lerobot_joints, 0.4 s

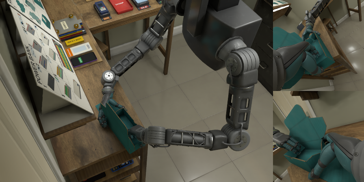R joints 13 12 -26 81 87 -46 -10, 515 32 828, -24 87 -44, 93 33 14, 96, tips 15 -21 118, 21 115 119, 4 116 120, -13 116 117. L joints 9 33 -15 108 62 -79 -58, 473 203 840, 14 3 -99, -19 98 0, 45, tips 15 -21 125, 21 -80 125, 4 -83 125, -12 -73 122. Torso joints 359. Base. Camera 769 796 2110, -26 -54 -80, -90 43 0
{"right_j1.pos": 13.3, "right_j2.pos": 12.5, "right_j3.pos": -26.0, "right_j4.pos": 81.0, "right_j5.pos": 87.2, "right_j6.pos": -45.6, "right_j7.pos": -10.4, "right_grip.pos": 100, "right_thumb_x.pos": 15.0, "right_thumb_y.pos": -21.4, "right_thumb_z.pos": 118.0, "right_index_x.pos": 20.9, "right_index_y.pos": 114.9, "right_index_z.pos": 118.8, "right_middle_x.pos": 4.2, "right_middle_y.pos": 115.7, "right_middle_z.pos": 119.7, "right_ring_x.pos": -12.7, "right_ring_y.pos": 116.2, "right_ring_z.pos": 116.8, "left_j1.pos": 9.5, "left_j2.pos": 33.0, "left_j3.pos": -14.9, "left_j4.pos": 107.7, "left_j5.pos": 62.1, "left_j6.pos": -78.6, "left_j7.pos": -58.4, "left_grip.pos": 47, "left_thumb_x.pos": 15.4, "left_thumb_y.pos": -21.3, "left_thumb_z.pos": 124.5, "left_index_x.pos": 21.0, "left_index_y.pos": -80.0, "left_index_z.pos": 125.4, "left_middle_x.pos": 4.0, "left_middle_y.pos": -82.8, "left_middle_z.pos": 125.4, "left_ring_x.pos": -12.3, "left_ring_y.pos": -72.5, "left_ring_z.pos": 121.7, "t1.pos": 358.8, "forward.pos": 0.0, "left.pos": 0.0, "turn_left.pos": 0.0}

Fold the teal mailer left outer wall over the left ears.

{"right_j1.pos": 13.3, "right_j2.pos": 12.5, "right_j3.pos": -26.0, "right_j4.pos": 81.0, "right_j5.pos": 87.2, "right_j6.pos": -45.6, "right_j7.pos": -10.4, "right_grip.pos": 100, "right_thumb_x.pos": 15.1, "right_thumb_y.pos": -21.4, "right_thumb_z.pos": 118.1, "right_index_x.pos": 20.4, "right_index_y.pos": 114.6, "right_index_z.pos": 119.5, "right_middle_x.pos": 4.2, "right_middle_y.pos": 115.9, "right_middle_z.pos": 119.5, "right_ring_x.pos": -12.6, "right_ring_y.pos": 116.6, "right_ring_z.pos": 116.5, "left_j1.pos": 9.3, "left_j2.pos": 33.0, "left_j3.pos": -14.8, "left_j4.pos": 107.7, "left_j5.pos": 62.2, "left_j6.pos": -78.5, "left_j7.pos": -58.5, "left_grip.pos": 26, "left_thumb_x.pos": 15.3, "left_thumb_y.pos": -28.2, "left_thumb_z.pos": 123.2, "left_index_x.pos": 21.1, "left_index_y.pos": -70.7, "left_index_z.pos": 124.7, "left_middle_x.pos": 4.0, "left_middle_y.pos": -79.4, "left_middle_z.pos": 124.9, "left_ring_x.pos": -12.3, "left_ring_y.pos": -72.3, "left_ring_z.pos": 121.7, "t1.pos": 358.8, "forward.pos": 0.0, "left.pos": 0.1, "turn_left.pos": 0.0}
